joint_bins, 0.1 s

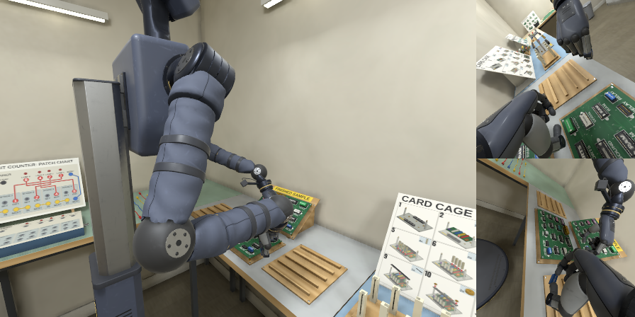R joints -30 19 2 117 48 -65 -59, 279 -203 82, 0 0 -100, 53 85 0, 8, tips 18 30 107, 18 61 108, 7 45 63, -10 43 56, -22 42 51. L joints 48 11 -86 71 75 -42 -39, 445 -89 84, 0 0 -100, 0 100 0, 10, tips 18 -30 106, 17 -65 108, 6 -44 74, -10 -40 66, -21 -39 59. Torso joints 903. Base. Camera -169 -650 506, 60 78 -18, 79 -61 0

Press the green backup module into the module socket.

128 127 128 126 128 129 126 0 128 128 128 128 128 128 128 128 128 128 128 128 128 128 128 127 127 128 126 129 129 126 27 128 128 128 128 128 128 128 128 128 128 128 128 128 128 128 135 128 128 128
